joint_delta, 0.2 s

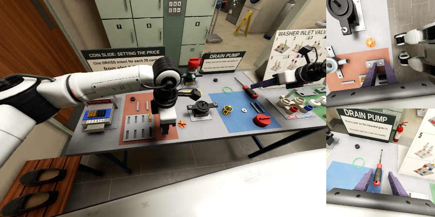R joints 85 97 -92 90 -86 47 -6, 477 -619 71, 59 -4 -80, -6 -100 0, 58. L joints 84 1 -86 95 -96 95 -2, 360 -72 42, 0 0 -100, -99 10 0, 28. Torso joints 368. Base. Head -13 52. Camera 144 -17 451, 61 -14 -78, -22 -98 0

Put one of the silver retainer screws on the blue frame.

L489501489499489489499500 B500500500
